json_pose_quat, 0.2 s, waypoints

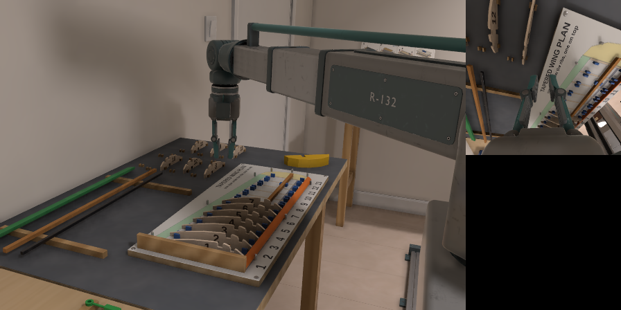R 602 -490 77, 0 1 -100, -95 -32 0, 20. Camera 171 502 397, 36 -89 -29, -92 -39 2
{"arm": {"position": [0.602, -0.490, 0.077], "rotation": [0.003, -0.813, 0.582, 0.001], "gripper": 0.020}}

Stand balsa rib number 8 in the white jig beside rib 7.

{"arm": {"position": [0.625, -0.516, 0.076], "rotation": [-0.001, -0.744, 0.668, 0.000]}}
